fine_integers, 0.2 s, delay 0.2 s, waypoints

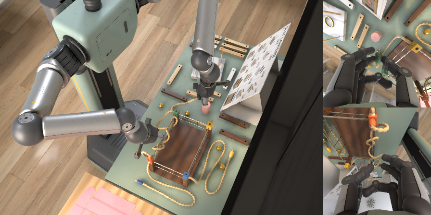R 448 -201 228, -14 42 -90, -95 -31 0, 15, tips 0 -16 145, 23 20 147, 0 16 147, -23 -21 97. L 503 89 185, -16 13 -98, 60 -77 -20, 11, tips 0 18 147, 23 -15 146, 0 -10 146, -23 22 98. Base. Camera 905 -639 1442, -35 39 -85, 81 59 -6
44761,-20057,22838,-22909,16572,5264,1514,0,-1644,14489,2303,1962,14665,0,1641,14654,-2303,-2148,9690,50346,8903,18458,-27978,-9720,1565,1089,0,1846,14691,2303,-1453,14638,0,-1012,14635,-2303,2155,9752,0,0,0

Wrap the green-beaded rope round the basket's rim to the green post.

44771,-20055,22854,-22930,16604,5190,1550,0,-1628,14492,2303,1949,14671,0,1705,14658,-2303,-2149,9765,42924,7195,22458,-21807,-18068,3946,0,0,1470,14520,2303,-1492,14714,0,-540,14474,-2303,2164,9834,0,-2,5
